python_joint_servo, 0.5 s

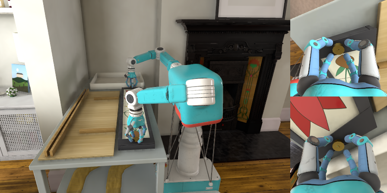R joints 101 98 -95 110 -76 78 -72, 428 -448 56, 0 0 -100, 19 -98 0, 39, tips 0 -26 123, 27 0 123, 0 26 124, -27 0 123. L joints 119 94 -113 121 -75 73 72, 405 376 55, 0 0 -100, 88 48 0, 40, tips 0 27 123, 26 0 123, 0 -26 123, -26 0 123. Torso joints 237. Base. Camera 415 1133 562, -6 -93 -36, -100 7 0
right.servo_j([1.763, 1.718, -1.665, 1.913, -1.320, 1.367, -1.255])
right.gripper.move(0.039)
right.move_thumb(0.000, -0.026, 0.123)
right.move_index(0.027, 0.000, 0.123)
right.move_middle(0.000, 0.026, 0.124)
right.move_ring(-0.027, 0.000, 0.123)
left.servo_j([2.081, 1.636, -1.976, 2.109, -1.313, 1.275, 1.263])
left.gripper.move(0.040)
left.move_thumb(0.000, 0.027, 0.123)
left.move_index(0.026, 0.000, 0.123)
left.move_middle(0.000, -0.026, 0.123)
left.move_ring(-0.026, 0.000, 0.123)
torso.move(0.237)
base.move(0.000, 0.000, 0.000)

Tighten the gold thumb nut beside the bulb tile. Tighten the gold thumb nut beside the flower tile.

right.servo_j([1.782, 1.720, -1.689, 1.919, -1.323, 1.355, -2.448])
right.gripper.move(0.026)
right.move_thumb(0.000, -0.019, 0.123)
right.move_index(0.021, 0.000, 0.123)
right.move_middle(0.000, 0.020, 0.124)
right.move_ring(-0.022, 0.000, 0.123)
left.servo_j([2.111, 1.632, -2.015, 2.106, -1.307, 1.263, 2.451])
left.gripper.move(0.029)
left.move_thumb(0.000, 0.022, 0.123)
left.move_index(0.021, 0.000, 0.123)
left.move_middle(0.000, -0.021, 0.123)
left.move_ring(-0.021, 0.000, 0.123)
base.move(0.000, 0.000, 0.001)
